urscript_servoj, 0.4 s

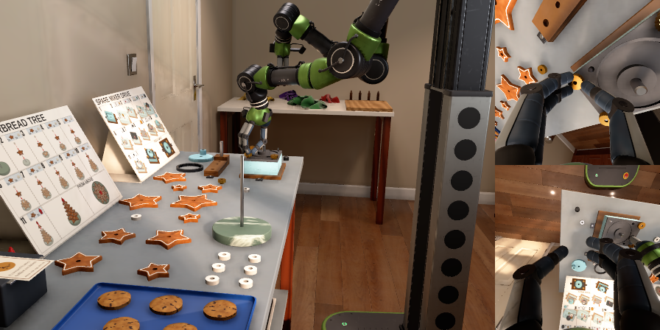R joints 0 -3 129 -44 -112 -118, 411 -295 1150, 3 -1 -100, -11 99 -1, 27, tips 0 -23 145, 12 21 146, -12 21 146. L joints -33 22 63 21 -92 71, 511 -62 941, 25 19 -95, -75 -58 -31, 11, tips 0 14 146, 12 -14 147, -12 -14 147. Torso joints 836. Base. Camera 445 1555 1302, 4 -97 -25, -100 -5 1
servoj([0.0008, -0.0562, 2.2575, -0.7731, -1.9507, -2.0621]) # right
rq_move(201) # right
set_thumb([0.000, -0.023, 0.145]) # right
set_index([0.012, 0.021, 0.146]) # right
set_middle([-0.012, 0.021, 0.146]) # right
servoj([-0.5835, 0.3812, 1.0995, 0.3647, -1.6009, 1.2313]) # left
rq_move(234) # left
set_thumb([0.000, 0.014, 0.146]) # left
set_index([0.012, -0.014, 0.147]) # left
set_middle([-0.012, -0.014, 0.147]) # left
set_torso([0.836])
set_base([0.000, 0.000, 0.0000])

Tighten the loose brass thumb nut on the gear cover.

servoj([0.0019, -0.0550, 2.2557, -0.7726, -1.9500, -2.0625]) # right
rq_move(200) # right
servoj([-0.5714, 0.3701, 1.1169, 0.0457, -1.8731, 0.1200]) # left
rq_move(255) # left
set_thumb([0.000, 0.002, 0.141]) # left
set_index([0.012, -0.004, 0.143]) # left
set_middle([-0.012, -0.004, 0.143]) # left
set_base([0.000, 0.000, -0.0003])
